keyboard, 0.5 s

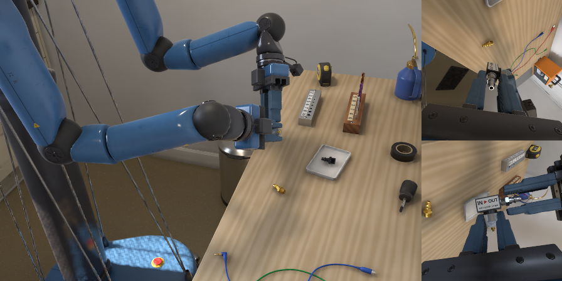R 111 624 877, 63 55 55, 6 -74 67, 20. L 108 616 927, -5 74 -67, 42 -60 -69, 23. Camera 769, -4 59 81, 100 6 0

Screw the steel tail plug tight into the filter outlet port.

R> x20 L> a1 r1 i2 q42 j37
